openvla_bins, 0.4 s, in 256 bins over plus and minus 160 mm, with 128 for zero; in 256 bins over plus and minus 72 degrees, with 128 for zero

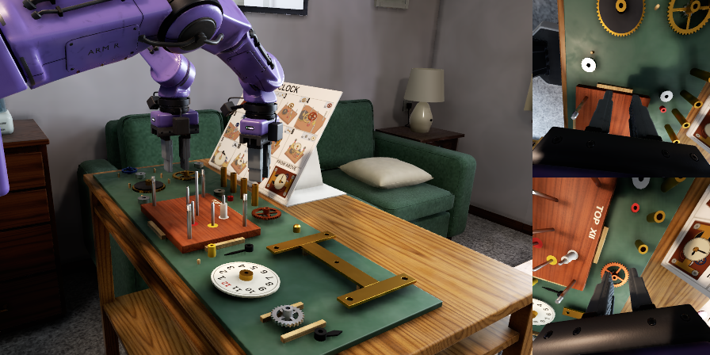R -15 -8 971, -2 96 29, 42 -26 87, 26. L -204 -29 1025, -3 95 30, 84 -14 52, 28. Base. Camera 1179, 3 -95 -30

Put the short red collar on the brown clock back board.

90 125 174 129 113 123 71 83 135 180 128 128 128 77 128 128 128
